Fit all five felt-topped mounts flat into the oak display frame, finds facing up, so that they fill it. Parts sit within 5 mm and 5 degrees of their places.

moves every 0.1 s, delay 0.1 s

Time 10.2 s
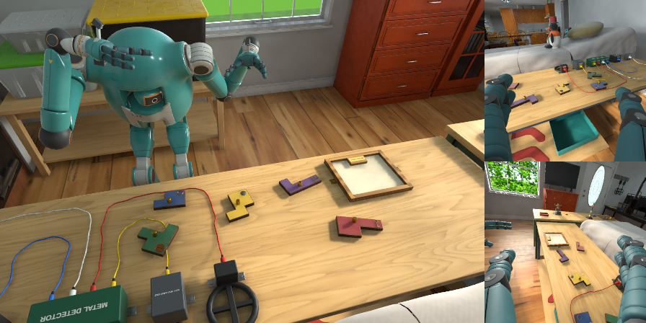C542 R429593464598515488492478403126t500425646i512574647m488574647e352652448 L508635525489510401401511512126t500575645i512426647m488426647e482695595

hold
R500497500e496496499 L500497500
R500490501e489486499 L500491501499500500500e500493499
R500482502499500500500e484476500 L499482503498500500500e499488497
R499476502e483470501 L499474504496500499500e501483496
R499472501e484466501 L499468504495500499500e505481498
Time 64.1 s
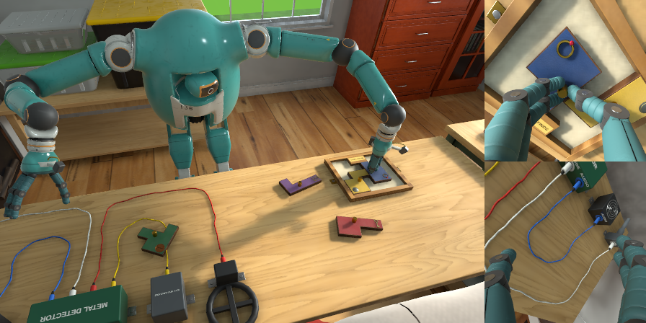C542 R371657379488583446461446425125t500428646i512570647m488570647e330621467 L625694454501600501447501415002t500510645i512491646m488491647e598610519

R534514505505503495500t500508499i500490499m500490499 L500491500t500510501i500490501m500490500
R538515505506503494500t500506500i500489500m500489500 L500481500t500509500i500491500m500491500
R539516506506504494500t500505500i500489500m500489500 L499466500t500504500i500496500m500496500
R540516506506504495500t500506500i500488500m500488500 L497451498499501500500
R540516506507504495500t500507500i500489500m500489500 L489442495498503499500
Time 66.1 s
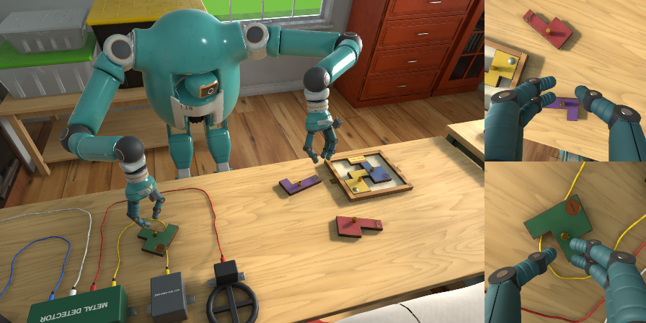C542 R435684388506598479433489426016t500481644i512514645m488514645e373650441 L564654426516592464413496451023t500521645i512480646m488480646e596602510

hold
Rt500498501
R500501500501501500500 L500500500
R502504497505501502500
R505507493510500503500
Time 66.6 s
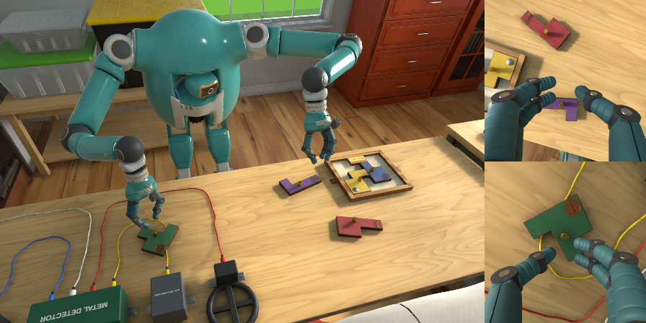C542 R435684388506598480433489426022t500480645i512519647m488519647e373650441 L563654426516592464413496452023t500521645i512480646m488480646e596602509

R507512491513500504500
R507516491513500504500
R505519495508500503500
R502519498503500502500
R500516499501500501500
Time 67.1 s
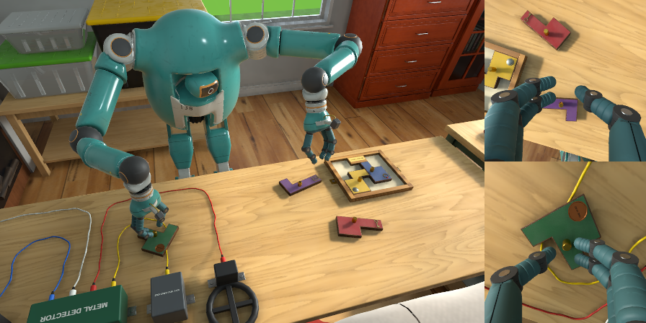C542 R438691385500600499433500426023t500479645i512519647m488519647e384648435 L563654425516592464413496452023t500521645i512480646m488480646e596602509

R500511500
R500506500
hold
hold
Rt500505500i500495500m500495500
hold
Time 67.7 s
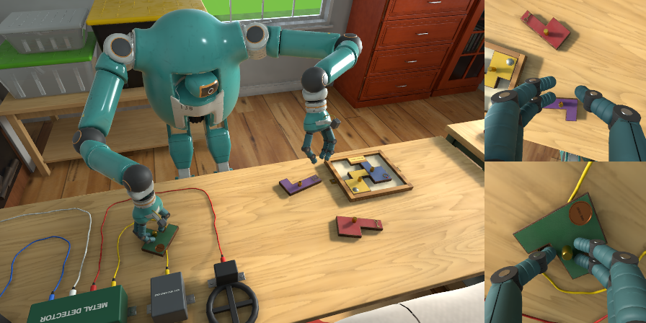C542 R437696385499600500433500426022t500479645i512519646m488519646e385649436 L563654426516592464413496452023t500521645i512480646m488480646e596602509

Rt500505500
Rt500500499i500495500m500495500
Rt500499500i500495500m500495500
Ri500495500m500495500
Ri500495500m500495500
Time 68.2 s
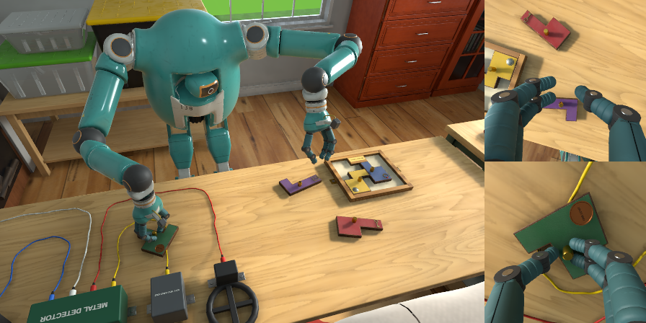C542 R437696385500600500433500426013t500483645i512513647m488513647e385649436 L563654426516592464413496452023t500521645i512480646m488480646e596602509

Ri500495500m500499500
Ri500495500m500501500
Rt500501500i500499500m500499500
Rt500505499i500498499m500496499
Rt500508497i500495497m500493497
Rt500509497i500494497m500492497
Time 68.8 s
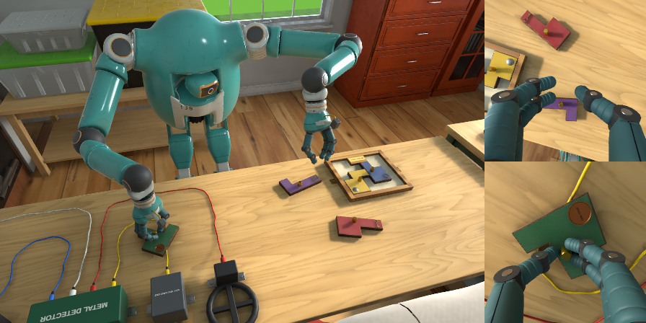C542 R437696384499600500433500426009t500483646i512508647m488511647e385649436 L563654426516592464413496452023t500521645i512480646m488480646e596602509

hold
R500498500
R500493500m500494498
R500485500e496492496
R500477500500500499500t500506498e495487493
